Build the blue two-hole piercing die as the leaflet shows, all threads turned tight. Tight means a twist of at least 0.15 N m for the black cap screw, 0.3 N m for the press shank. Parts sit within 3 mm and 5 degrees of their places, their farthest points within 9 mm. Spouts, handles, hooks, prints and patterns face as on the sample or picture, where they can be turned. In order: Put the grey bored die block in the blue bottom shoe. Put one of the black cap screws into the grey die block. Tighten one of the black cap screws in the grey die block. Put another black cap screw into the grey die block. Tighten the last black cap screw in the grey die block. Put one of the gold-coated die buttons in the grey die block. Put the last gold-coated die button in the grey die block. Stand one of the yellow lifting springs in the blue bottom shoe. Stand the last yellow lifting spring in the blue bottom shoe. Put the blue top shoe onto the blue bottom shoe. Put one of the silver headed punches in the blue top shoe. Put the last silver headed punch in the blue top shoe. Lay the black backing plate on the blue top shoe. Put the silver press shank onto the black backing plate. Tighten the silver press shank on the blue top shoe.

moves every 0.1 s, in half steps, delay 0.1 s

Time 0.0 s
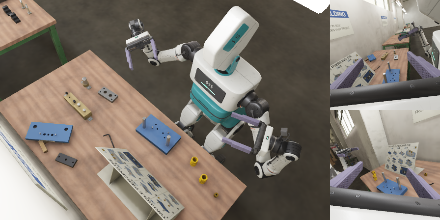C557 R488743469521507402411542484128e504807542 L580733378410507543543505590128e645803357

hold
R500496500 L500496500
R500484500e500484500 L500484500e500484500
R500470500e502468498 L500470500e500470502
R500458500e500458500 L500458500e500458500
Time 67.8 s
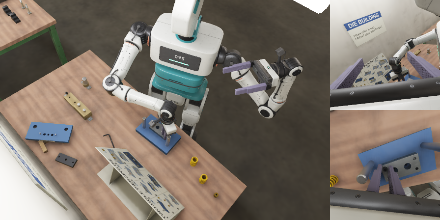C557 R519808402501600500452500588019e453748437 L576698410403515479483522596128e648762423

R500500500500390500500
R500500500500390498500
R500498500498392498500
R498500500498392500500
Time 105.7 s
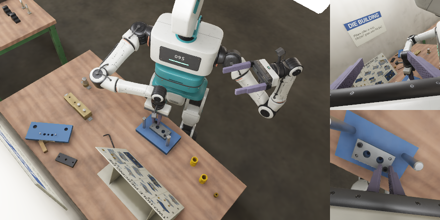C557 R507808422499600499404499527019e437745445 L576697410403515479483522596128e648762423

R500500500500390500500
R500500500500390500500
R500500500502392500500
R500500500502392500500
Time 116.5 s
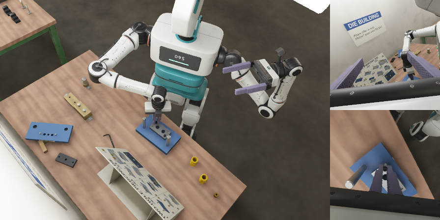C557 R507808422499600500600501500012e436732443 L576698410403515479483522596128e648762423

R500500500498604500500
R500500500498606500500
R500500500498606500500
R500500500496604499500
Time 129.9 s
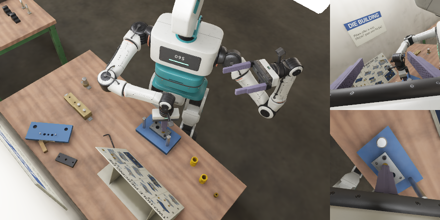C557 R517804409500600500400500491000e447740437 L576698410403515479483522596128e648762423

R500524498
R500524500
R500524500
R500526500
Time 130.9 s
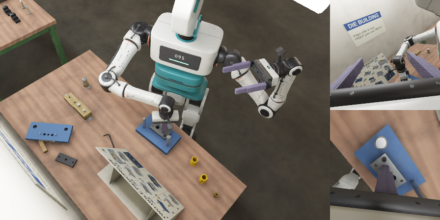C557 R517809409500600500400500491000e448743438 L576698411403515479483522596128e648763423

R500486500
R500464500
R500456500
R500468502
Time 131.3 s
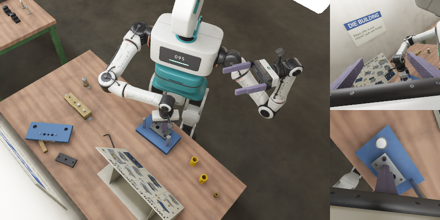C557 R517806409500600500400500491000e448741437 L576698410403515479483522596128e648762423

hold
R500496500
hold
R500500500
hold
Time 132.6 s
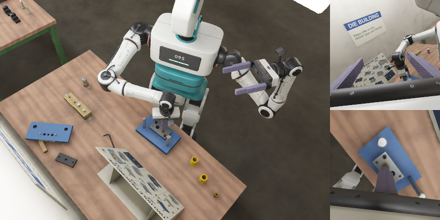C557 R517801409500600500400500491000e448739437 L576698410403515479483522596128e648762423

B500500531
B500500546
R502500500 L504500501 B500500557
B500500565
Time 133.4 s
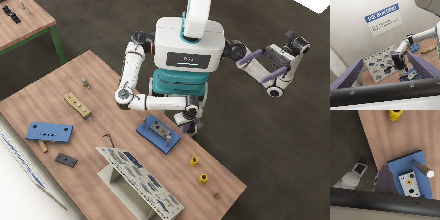C557 R546801405500600500408500460000e469739412 L602697425414515450454522586128e665762456

B500500544
B500500529
B500500513
R498500500 L496500497
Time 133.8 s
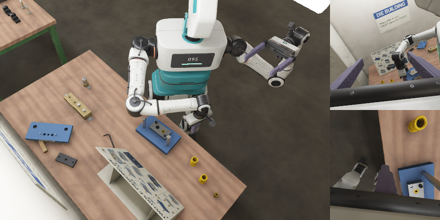C557 R557801407500600500413500450000e482739403 L611698433421515441444522580128e670762474

hold
hold
hold
R504498487498500498540
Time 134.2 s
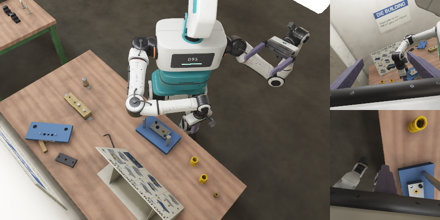C557 R557801406500600500413500450000e482739403 L610698432421515441444522580128e670762474

R512494468494500497540
R520490443489500494540
R528486422485498491540
R532484408484498489540
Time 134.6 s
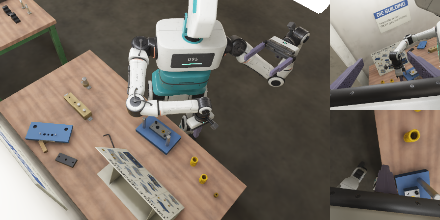C557 R560799397504600494414500450006e483738402 L610698433421515441444522580128e670762474

R535486403482498487525
R535490401482498489500
R535494401482498489500
R535498403482498489500
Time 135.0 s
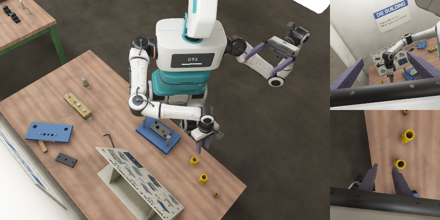C557 R568797376512598482414501448042e485735402 L610697433421515441444522580128e670762474

R533500400480498488500
R535502401480498488500
R535506403480498486500
R535510403480498486500
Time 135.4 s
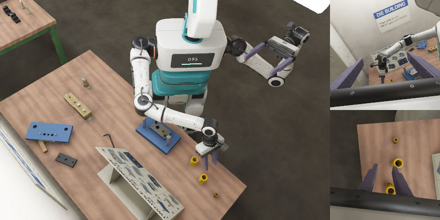C557 R575797354520593469415501447042e491735402 L610697433421515441444522580128e670762474

R535512403482498489500
R534516406482498489500
R531516414482500489500
R523512437485500491500
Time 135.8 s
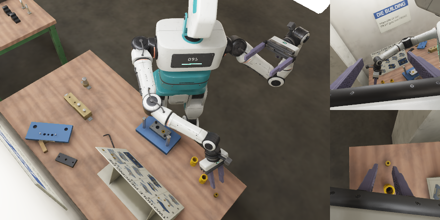C557 R582800333528586458416500446042e500738404 L610698432421515441444522580128e670762474

R515508460491498494500
R507504481494500497500
R503502494
hold
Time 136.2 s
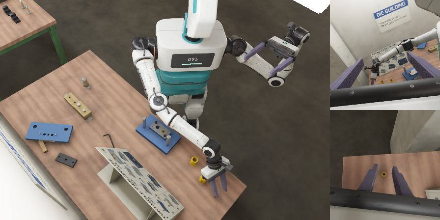C557 R585801326530583453416500445042e508739406 L610698432421515441444522580128e670762474

hold
R500514500
R498530500
R498548500
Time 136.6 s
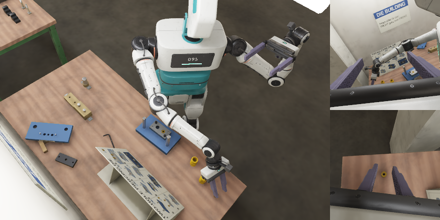C557 R584803326530583453416500446042e508740407 L610697433421515441444522580128e670762474

R498556500
R500548500
R500532500
R500516500
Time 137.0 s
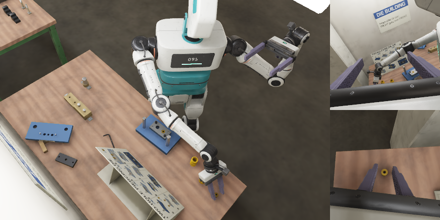C557 R584814326530583453416500446042e510745409 L610698432421515441444522580128e670762474

hold
hold
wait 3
R498498500
hold
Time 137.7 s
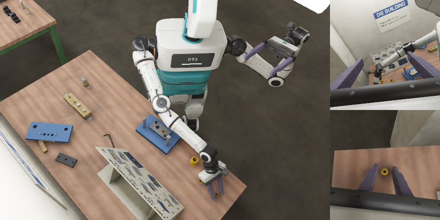C557 R584815326530583453416500446042e511746409 L610698433421515441444522580128e670762474

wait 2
R500500500500500500460
R500500500500500500460
R500500500500500500460
hold
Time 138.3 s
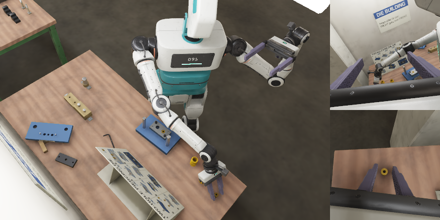C557 R584815325530583453416500446031e511746409 L610698433421515441444522580128e670762474

R500500500500500500479
hold
R500492500
R500476500
R500450500500502500500
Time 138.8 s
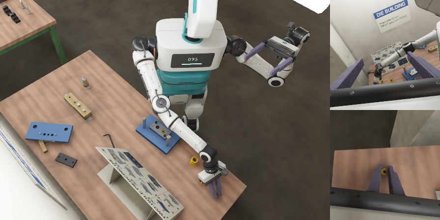C557 R584814326530583453416500446019e510745409 L610698432421515441444522580128e670762474

R498422498500510500500
R498404500500516500500
R496398501500520500500
R491396503502522500500
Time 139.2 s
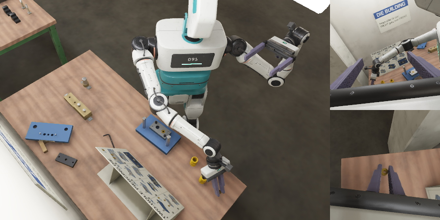C557 R584799325527583451413500451019e507738406 L610698432421515441444522580128e670762474

R489396506502524500500
R483400517500524500500
R470408531500526502500
R456422545500526502500
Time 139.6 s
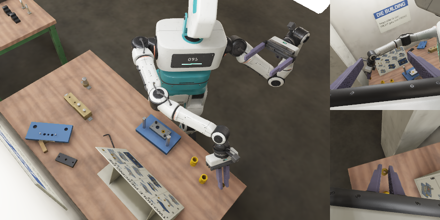C557 R581776327519583447405500467019e507726405 L610698432421515441444522580128e670762474

R445438560500524500500
R437456570502524500500
R432472578502524500500
R432484580502524500500
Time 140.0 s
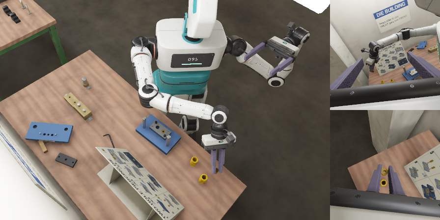C557 R570761340508582444401500486019e495718403 L610697433421515441444522580128e670762474

R429496581504524501500
R429506583504524503500
R429512583502524502500e459496501
R429518581502524500500e456470507
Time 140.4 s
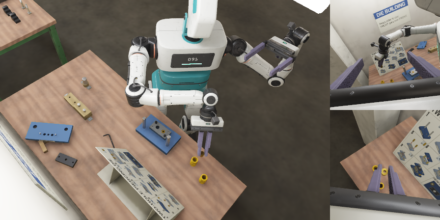C557 R555759358498582443400501504019e482716402 L610698432421515441444522580128e670762474

R429524581502526500500e461450512
R431532582504526501500e469440517
R434540580504524501500e477442518
R434546576504524501500e483458515
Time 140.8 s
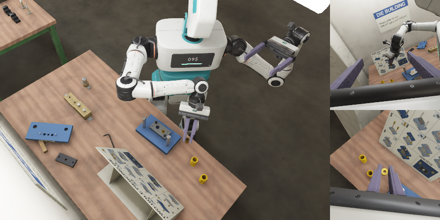C557 R540764375488582444402501522019e473707405 L610698433421515441444522580128e670762474

R436554576504524501500e494466513
R438560575504524501500e499488506
R441562571502524502500
R444566567502526500500
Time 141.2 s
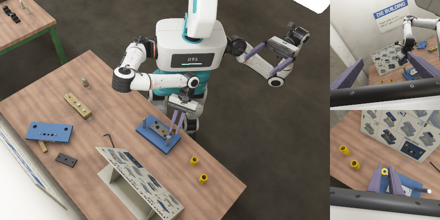C557 R526775392479583448408501539019e470700407 L610698433421515441444522580128e670762474

R444568565502524500500
R446566564502524500500
R449564562502524500500
R459556548500518500500
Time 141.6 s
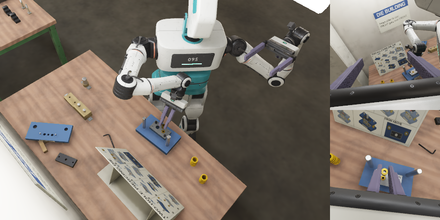C557 R514789406470583453417501555019e472708404 L610697433421515441444522580128e670762474

R479544527500510500500
R492528511
R500512502
hold
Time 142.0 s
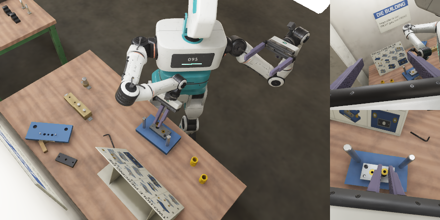C557 R508799413465583456422500562019e474716403 L610698432421515441444522580128e670762474

hold
R500510500e504498499
R500520500
R500522500
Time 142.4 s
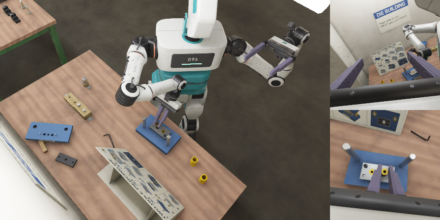C557 R508800413465583456422500562019e474716403 L610697433421515441444522580128e670762474

R500520500
R502520500
R500518500
hold
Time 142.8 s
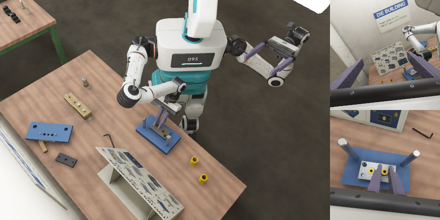C557 R508805413465583456422500562019e476720402 L610698433421515441444522580128e670762474

R500502502
hold
R500500500
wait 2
R500498500500500500510
